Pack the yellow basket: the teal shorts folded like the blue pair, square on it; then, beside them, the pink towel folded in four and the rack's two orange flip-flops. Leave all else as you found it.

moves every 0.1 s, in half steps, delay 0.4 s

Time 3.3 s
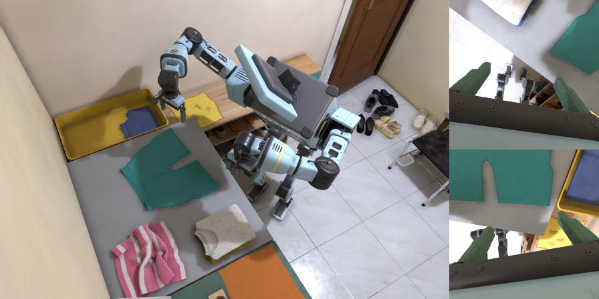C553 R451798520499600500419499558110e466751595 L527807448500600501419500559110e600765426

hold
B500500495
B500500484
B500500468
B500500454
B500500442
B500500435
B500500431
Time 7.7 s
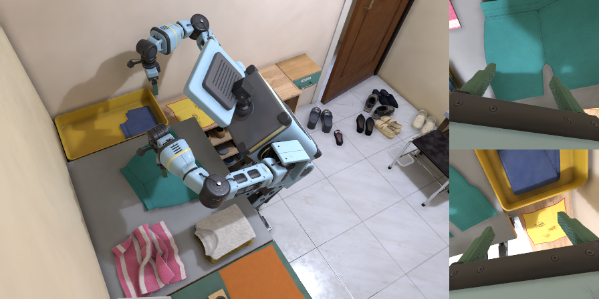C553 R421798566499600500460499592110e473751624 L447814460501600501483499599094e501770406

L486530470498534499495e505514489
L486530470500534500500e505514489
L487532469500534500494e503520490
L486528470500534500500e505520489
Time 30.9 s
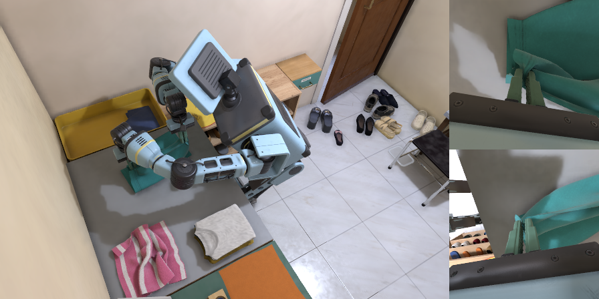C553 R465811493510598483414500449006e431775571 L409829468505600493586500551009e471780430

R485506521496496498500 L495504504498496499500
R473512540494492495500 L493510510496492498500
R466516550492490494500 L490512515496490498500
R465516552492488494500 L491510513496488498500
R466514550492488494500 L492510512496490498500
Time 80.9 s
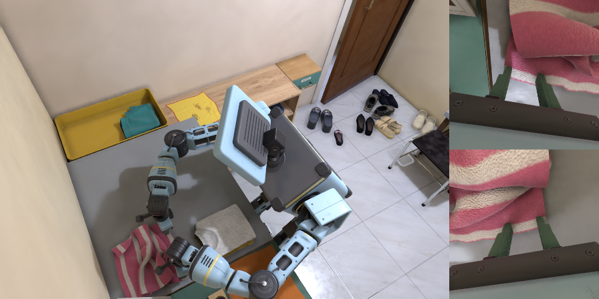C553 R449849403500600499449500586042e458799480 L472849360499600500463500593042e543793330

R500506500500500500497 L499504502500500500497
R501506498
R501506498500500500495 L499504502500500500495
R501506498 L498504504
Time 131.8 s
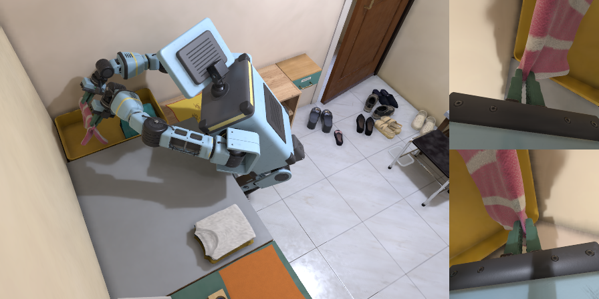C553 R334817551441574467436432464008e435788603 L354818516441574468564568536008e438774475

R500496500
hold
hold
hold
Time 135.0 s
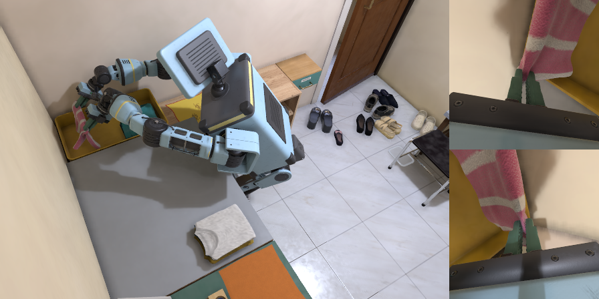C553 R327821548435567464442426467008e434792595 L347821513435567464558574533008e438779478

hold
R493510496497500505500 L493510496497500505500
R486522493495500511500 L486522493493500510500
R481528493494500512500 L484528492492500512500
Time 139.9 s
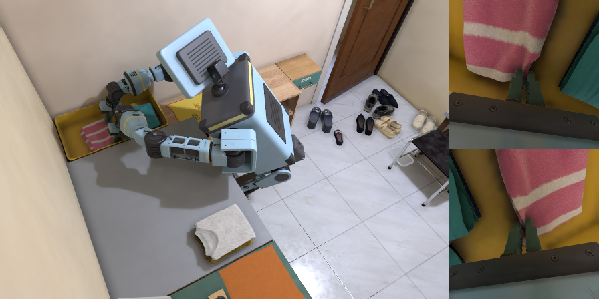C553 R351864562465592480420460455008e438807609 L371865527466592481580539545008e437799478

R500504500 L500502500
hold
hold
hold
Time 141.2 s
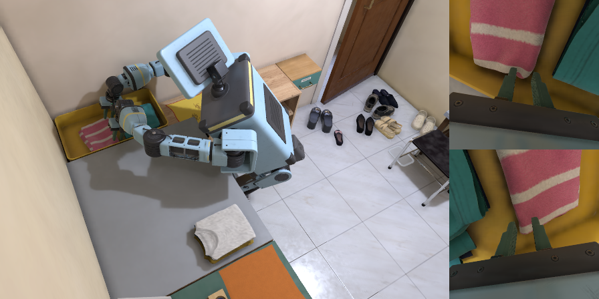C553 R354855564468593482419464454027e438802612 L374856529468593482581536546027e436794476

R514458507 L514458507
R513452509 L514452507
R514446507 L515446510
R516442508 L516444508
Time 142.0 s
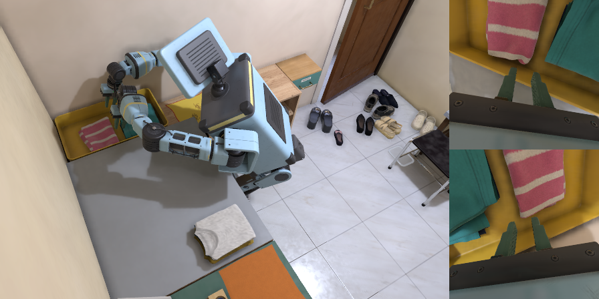C553 R360835567468593482419464454027e440793621 L380836532468593482581536546027e437783475

R497498501
hold
B494501505
B485503513
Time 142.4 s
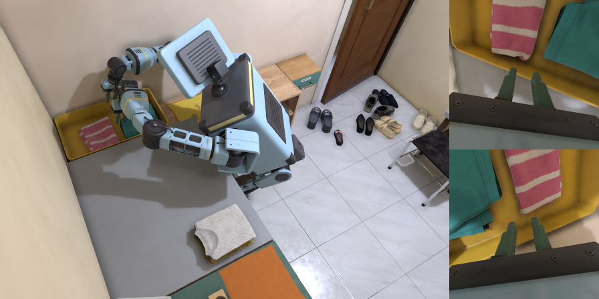C553 R362829568469593482419464454027e440790623 L382830533468593482581536546027e437778475

B474505522
B463506531
B454507538
B447508545
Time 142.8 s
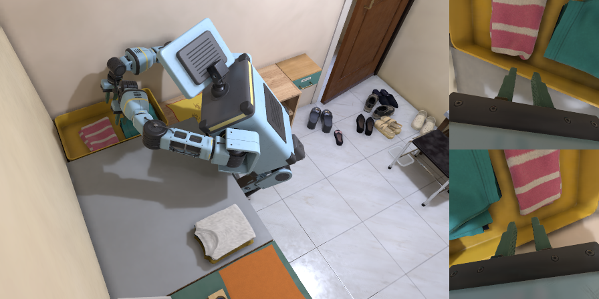C553 R362830567469593482419464453027e441789622 L383830531469593482581536546027e439778475

B442509550
B437509553
B435509555
B434509556
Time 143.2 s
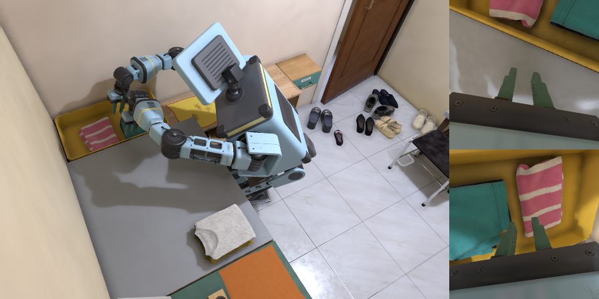C553 R377829546471593479424464445027e448789611 L401830513471593479576536554027e459778464

B436509555
B439509552
B445508547
B451507542
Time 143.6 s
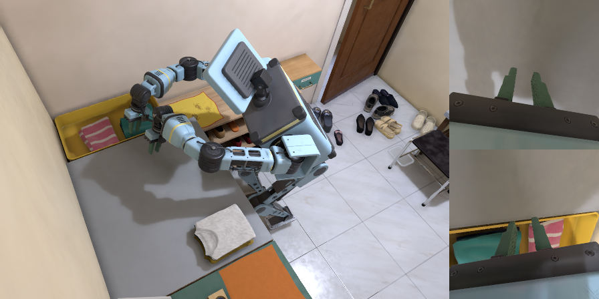C553 R404829516475593474434464434027e463789592 L433830488474593474566536566027e497778449

B459506535
B468506527
B479504518
B489502509
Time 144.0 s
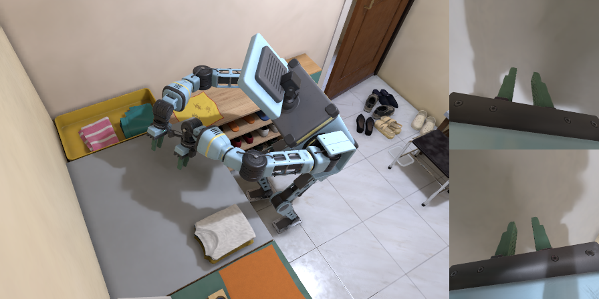C553 R434829493479593471445464424027e481789576 L467830469478593471555536575027e537778440

hold
hold
hold
hold
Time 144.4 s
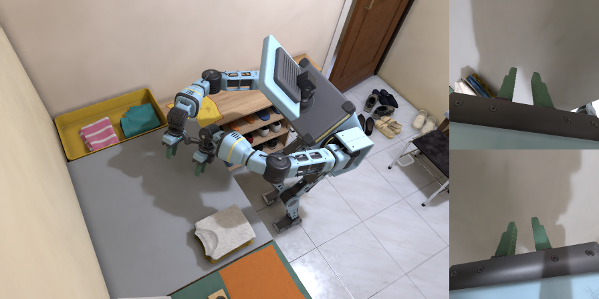C553 R449829484481593470451464421027e492789569 L484830463480593469549536579027e559778439

hold
hold
hold
R517502502499514497503 L505498489500504500500
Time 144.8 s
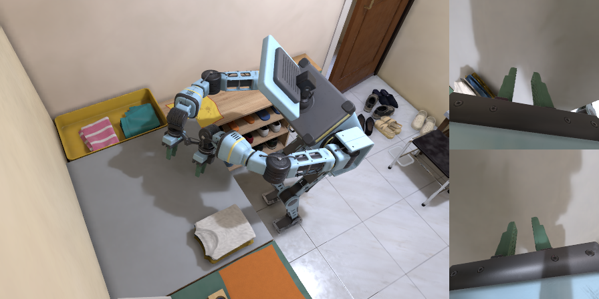C553 R449829484481593469451464421027e492789569 L484830462481593469549536579027e560778439

R533502506496528495506 L512494477503508499503
R539502507496532495500 L515492471504508500500
R539502507494532495503 L515494474503508499500
R538502506494532495500 L514494476504508497500
R538502506496532494504 L513494475504508497500
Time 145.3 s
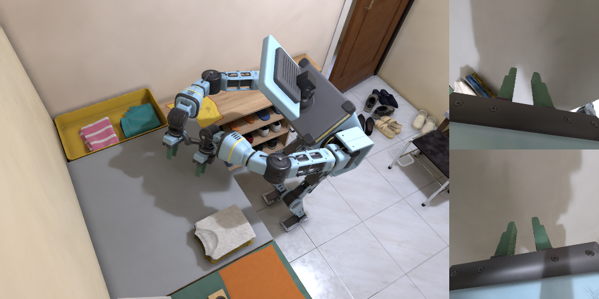C553 R450829484481593469450464421027e492789570 L484830462481593469550536579027e561778438

R538502506496532494500 L514494473503510499500
R540504505496532495503 L514496473503510499503
R539504507494532495500e499496506 L515494474503508499500
R539504507495532493504 L514494476504508497503
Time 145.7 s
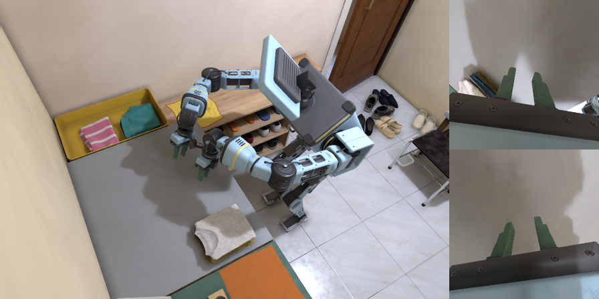C553 R459830485477593471429463440036e492790575 L488828456480594473555534576030e565777430

R539502507496532494500 L513494475504508497500
R540502505496532494503 L514494473503508499500e520494474
R539502507494532495500 L515494474503508499500e523492473
R539502507494532495503 L515494474503508499503
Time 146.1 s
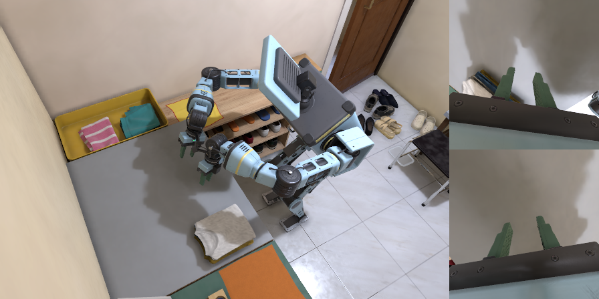C553 R468830486474593473415465460043e492790576 L491827450478595477561532573033e569777423

R539502507496532494500 L514494476503508499500
R540504505496532494504 L514494473503508499500
R539504507496532495500 L514494473504510497500
R539504507496532495503 L514494473504508497500
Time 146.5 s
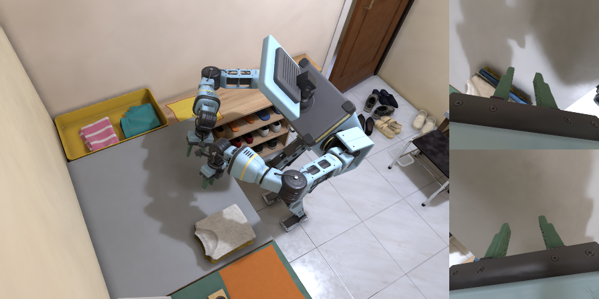C553 R476831488472593476408467480050e492791577 L493826445478595480565530570034e573777417

R539502507495532493500 L515494474503508499500
R540504505495532493507 L517496475503508499506
R541506507493530496500 L524496470504502497500
R544508507490528497507e500502500 L532494464504496497509
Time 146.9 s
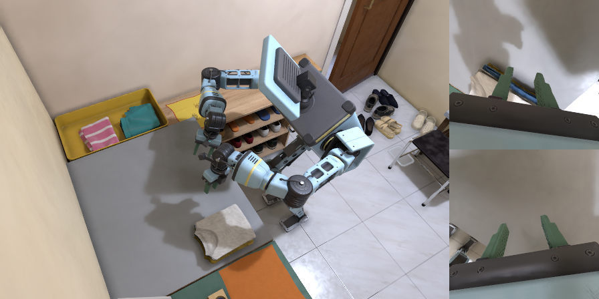C553 R485831489470593480405471508057e492791576 L497824438478596484570527566037e578777412

R544508507488528496500 L534494464504492497500
R542508506488528496506 L534494464504492497504
R543512508488528496500 L534496464504492497500
R543510508488528496507e499510497 L534494464504492497503e534494477
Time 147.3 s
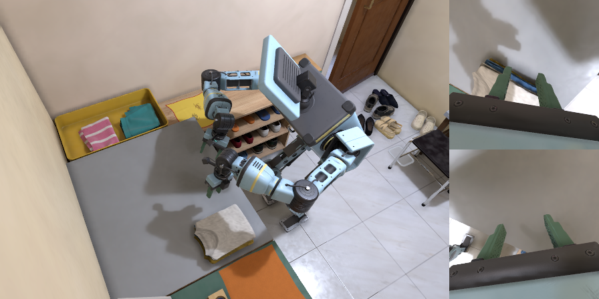C553 R493832490470594483407476529067e492793574 L500823433478597487574525563043e583777407

R541508507490528497500e501512485 L534494464504492497500
R544510507490528497506e502514483 L535494462504492497503
R544510507488528496500e504512484 L535494462504494497500
R542508506488528496507e502498483 L534492464504494497503
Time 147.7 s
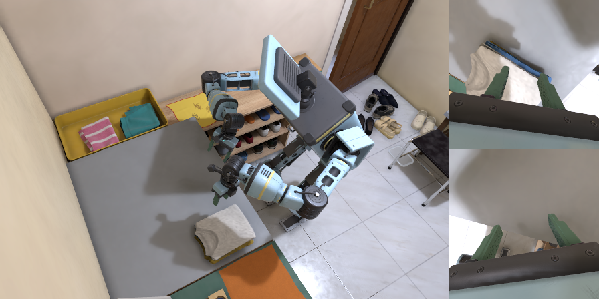C553 R504834492468593481417482552080e492795573 L508822424480597489570522568050e590778402

R541510507488528496500e503486481 L534496464504492497500
R541516507490528497505e501484480 L533496465504492497500
R531542505490520502500e501508485 L532496469
R517572502490514506505e502540492 L529500474
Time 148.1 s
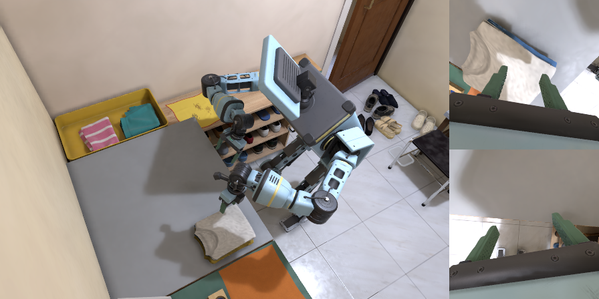C553 R513836494466592480430490570093e492797570 L516820416483598490566519572056e598777397

R511584501489510508500e505554494 L525500477
R513580502490508506500e509556496 L524500479
R508550502494506504500e506534496 L516500486
hold
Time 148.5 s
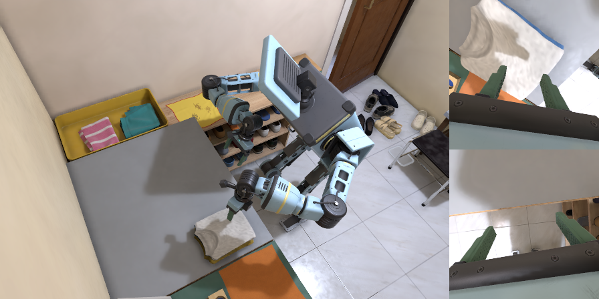C553 R521840495464591479443496582105e493796566 L522820409485598492563516576059e605778393

R500500500 L500500500
hold
hold
B500502496
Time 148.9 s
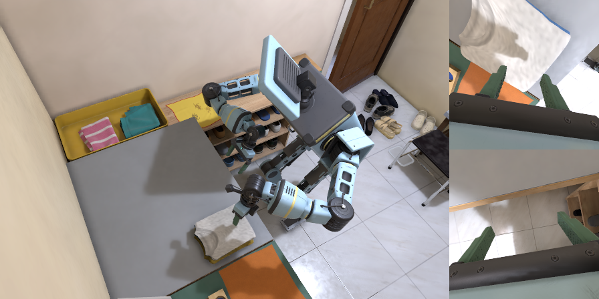C553 R524856495459588476450500586110e494806565 L528819404485598492563516576059e611778391

B499505490
B497508482
B496512475
B496515467
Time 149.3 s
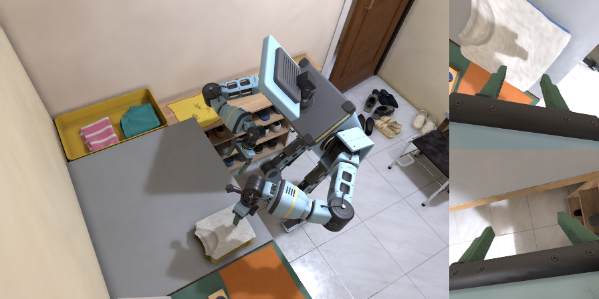C553 R524857495458587476450500587110e494806564 L528819404485598492563516576059e611778391

B495518460
B494521454
B493524449
B493527443
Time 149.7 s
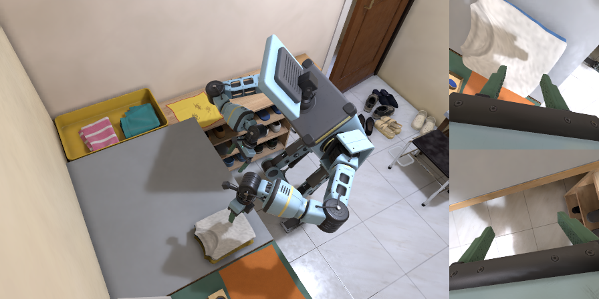C553 R525857499457587478456500590110e498806569 L523819408484598492568516572059e606778390

B492529437
B492532432
B492534429
B491535425
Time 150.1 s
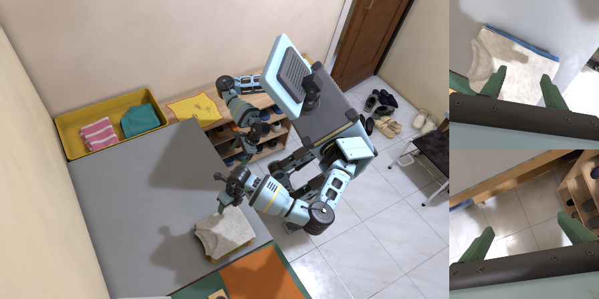C553 R528857507454587485469500595110e511806579 L513819416484599495578516561059e593778387

B491536422
B491537419
B491538418
B490539417
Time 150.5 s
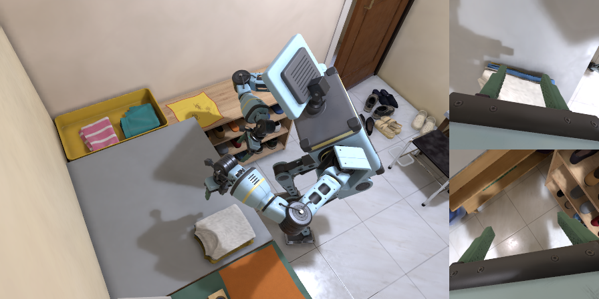C553 R533857516452587495490500599110e531806590 L500819431483599498589516543059e573778386

B490539417
B491539417
B491539418
B491537420
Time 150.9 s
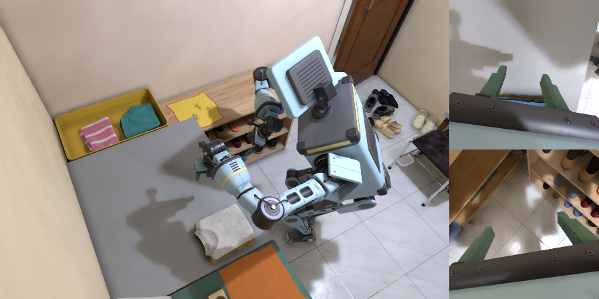C553 R541857526452587505511500599110e559806599 L491819450483599502596516523059e549778390

B491536422
B491535425
B491533429
B492531433
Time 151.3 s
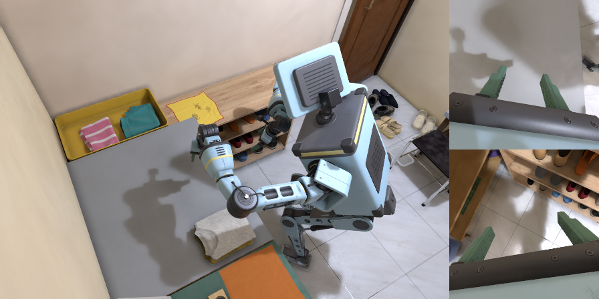C553 R555857534455587519539500592110e588806600 L484819475484599507599516495059e527778400

B493529438
B493527443
B493524448
B494521455
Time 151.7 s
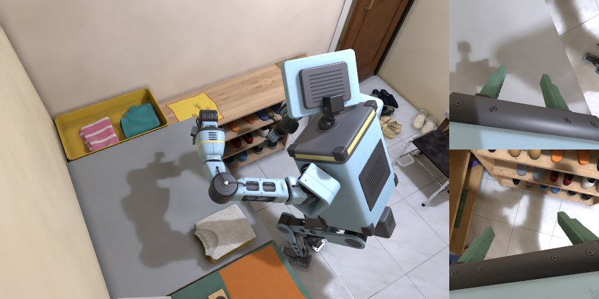C553 R565857537460587527556500583110e614806594 L485819494486599510596516476059e509778414

B495518462
B496514469
B497511475
B498508483
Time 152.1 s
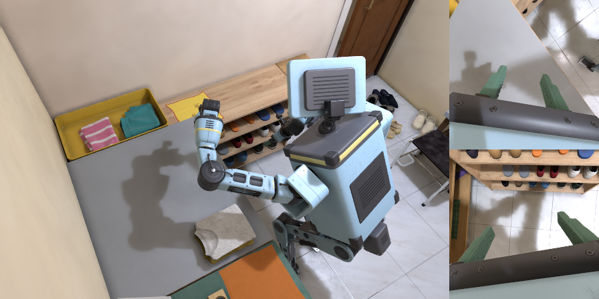C553 R576857539466587535571500570110e633806586 L488819512488599512589516458059e498778428

B498504490
hold
hold
hold
